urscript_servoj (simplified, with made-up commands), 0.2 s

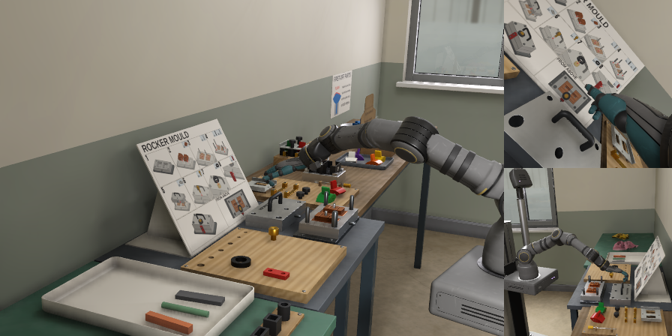R joints -25 60 -56 67 94 45 -67, 704 -2 65, 20 5 -98, 95 23 21, 0, tips 54 81 67, 19 68 88, 4 71 94. Torso joints 493. Base. Camera -260 1368 557, 60 -76 -25, -78 -62 2
servoj([-0.4281, 1.0545, -0.9806, 1.1760, 1.6464, 0.7788, -1.1624])
rq_move(255)
set_thumb([0.054, 0.081, 0.067])
set_index([0.019, 0.068, 0.088])
set_middle([0.004, 0.071, 0.094])
set_torso([0.493])
set_base([0.000, 0.000, 0.0000])

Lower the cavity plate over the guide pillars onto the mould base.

servoj([-0.3988, 1.1138, -0.9397, 1.1354, 1.6811, 0.7400, -1.1889])
set_thumb([0.054, 0.080, 0.067])
set_base([0.000, 0.000, -0.0001])
